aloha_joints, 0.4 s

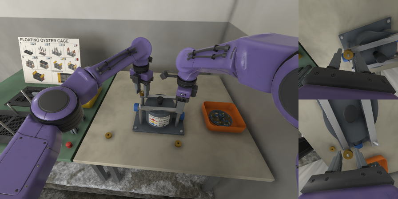R joints 151 -11 9 87 26 -73 138, 538 -128 144, 0 0 -100, 96 -29 0, 40. L joints 106 0 75 38 -31 -114 -139, 635 41 145, 0 0 -100, -56 -83 0, 40. Torso joints 614. Base. Camera 133 1 556, 74 1 -68, 1 -100 0
[1.848, 0.000, 1.309, 0.664, -0.535, -1.997, -2.435, 0.43, 2.629, -0.187, 0.155, 1.521, 0.457, -1.279, 2.403, 0.43, 0.614, 0.000, 0.000, 0.000]

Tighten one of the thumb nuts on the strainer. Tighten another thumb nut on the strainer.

[1.912, -0.027, 1.119, 0.661, -0.387, -1.917, -1.554, 0.43, 2.582, 0.000, 0.331, 1.523, 0.166, -1.287, 1.643, 0.43, 0.614, 0.000, 0.000, 0.000]
